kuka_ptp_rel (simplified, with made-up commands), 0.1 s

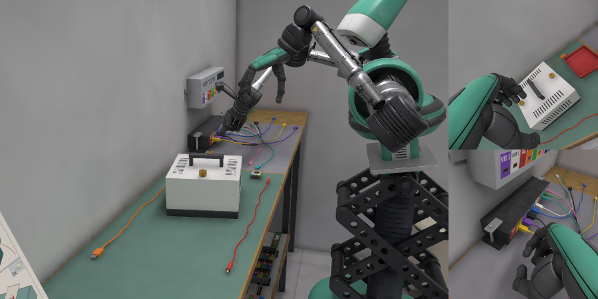R joints 117 9 -116 89 -109 95 -10, 580 -37 91, 45 7 -89, 15 -99 0, 5, tips 17 33 106, 18 62 107, 6 43 74, -10 40 66, -21 39 59. L joints -30 84 85 131 94 -96 36, 373 333 307, 0 0 -100, -100 0 0, 61, tips 15 -9 125, 21 -85 126, 4 -85 125, -12 -86 122, -27 -87 110. Torso joints 193. Base. Camera 196 1501 538, 22 -93 -30, -97 -24 1

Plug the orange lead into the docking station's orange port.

R: PTP_REL {A1 -0.05, A2 -0.07, A3 -0.01, A4 -0.14, A5 0.00, A6 -0.02, A7 -0.07}
R: GRIP(5.0)
L: PTP_REL {A1 -0.05, A2 0.01, A3 -0.05, A4 -0.07, A5 -0.04, A6 0.06, A7 -0.06}
L: GRIP(60.7)
SET_base({forward -4.0, left 14.5, turn_left 0.73})
